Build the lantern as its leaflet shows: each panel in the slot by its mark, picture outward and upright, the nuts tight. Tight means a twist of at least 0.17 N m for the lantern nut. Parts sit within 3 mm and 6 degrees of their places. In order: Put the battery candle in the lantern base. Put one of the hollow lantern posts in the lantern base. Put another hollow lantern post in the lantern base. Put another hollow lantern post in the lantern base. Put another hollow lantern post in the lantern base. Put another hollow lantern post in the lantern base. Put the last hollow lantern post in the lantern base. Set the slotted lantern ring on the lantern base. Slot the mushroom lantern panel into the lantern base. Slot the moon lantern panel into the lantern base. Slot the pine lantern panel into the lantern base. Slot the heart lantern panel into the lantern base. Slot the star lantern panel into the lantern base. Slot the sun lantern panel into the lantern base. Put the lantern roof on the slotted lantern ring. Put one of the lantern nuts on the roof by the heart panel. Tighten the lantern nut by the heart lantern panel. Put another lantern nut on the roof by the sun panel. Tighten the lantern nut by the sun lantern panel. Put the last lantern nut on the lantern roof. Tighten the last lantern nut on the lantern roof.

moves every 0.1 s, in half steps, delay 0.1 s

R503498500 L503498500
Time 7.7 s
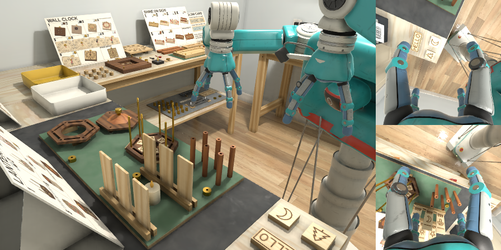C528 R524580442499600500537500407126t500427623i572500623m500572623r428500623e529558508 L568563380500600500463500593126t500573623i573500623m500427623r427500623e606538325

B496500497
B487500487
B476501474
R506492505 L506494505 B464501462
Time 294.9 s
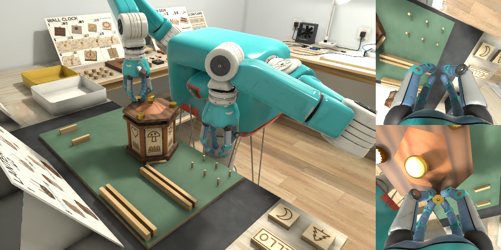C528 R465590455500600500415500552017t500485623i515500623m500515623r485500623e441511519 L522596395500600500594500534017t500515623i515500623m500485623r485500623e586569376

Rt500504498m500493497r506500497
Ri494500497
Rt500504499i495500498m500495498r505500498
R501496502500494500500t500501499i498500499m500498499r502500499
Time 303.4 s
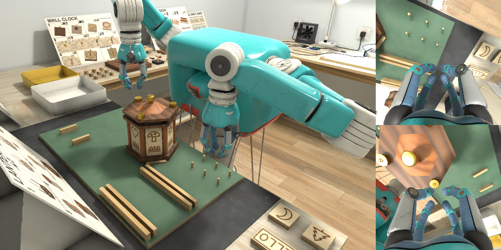C528 R459574461500600500412500548028t500479623i520500623m500520623r480500623e437508528 L521596395500600500594500534017t500515623i515500623m500485623r485500623e586569376

R466412539500438500500e480496551
R476434529500452500500e487498534
R486464515500474500500
R495486506
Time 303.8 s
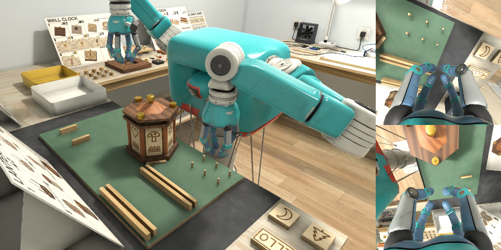C528 R454561467500600499401500514028t500479623i520500623m500520623r479500623e434508537 L521596395500600500594500534017t500515623i515500623m500485623r485500623e586569376

R501496502501498502500
hold
hold
hold
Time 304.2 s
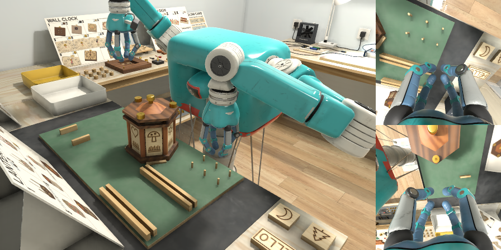C528 R454561467500600500401500513028t500479623i520500623m500520623r479500623e434508537 L522596395500600500594500534017t500515623i515500623m500485623r485500623e586569376

hold
hold
hold
hold
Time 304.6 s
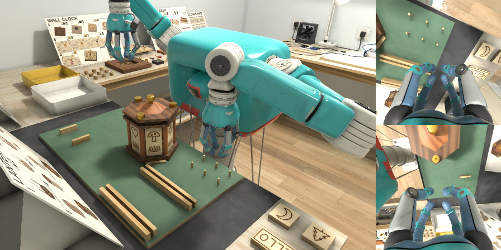C528 R454561467500600500401500513028t500479623i520500623m500520623r479500623e434508537 L521596395500600500594500534017t500515623i515500623m500485623r485500623e586569376

hold
hold
